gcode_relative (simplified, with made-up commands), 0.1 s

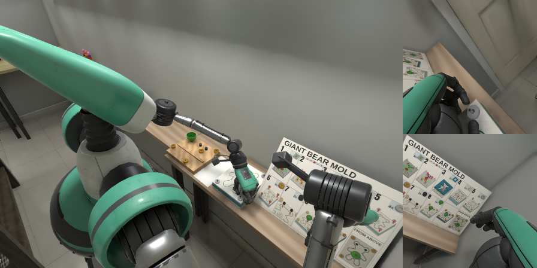R 338 -400 369, 0 0 -100, 100 0 0, 96, tips 15 -12 123, 21 106 124, 4 106 125, -13 107 122, -28 104 102. L 420 -79 45, -8 -1 -100, 8 100 -1, 15, tips 17 -25 108, 18 -67 108, 7 -43 70, -10 -41 63, -21 -40 57. Base. Camera -12 -479 810, 42 68 -60, 83 -55 -3

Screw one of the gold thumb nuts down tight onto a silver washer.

T2 G91 G1 X0.0 Y0.0 Z0.0 A0.0 B0.0 C0.0 S16.6
T2 M100 (middle) 0.0 0.1 1.1
T2 M100 (little) -0.2 0.0 1.4
